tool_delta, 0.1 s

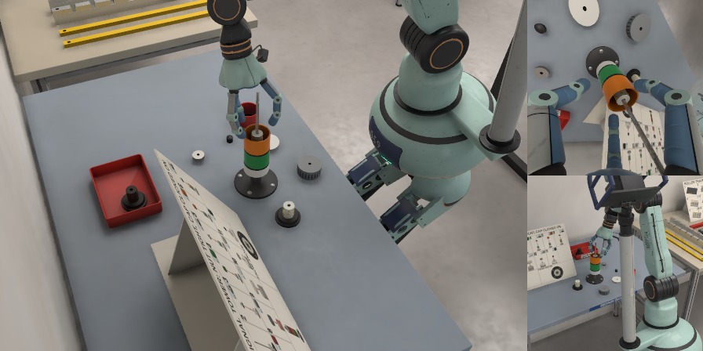R -5 767 843, 20 93 -29, 50 -36 -79, 70, tips 0 -48 146, 36 18 147, -36 18 147. Base. Camera 1712, 2 74 67, 100 -2 0

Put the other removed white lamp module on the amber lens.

R516482480500500500506t500502500i504504500m496504500 B500500500
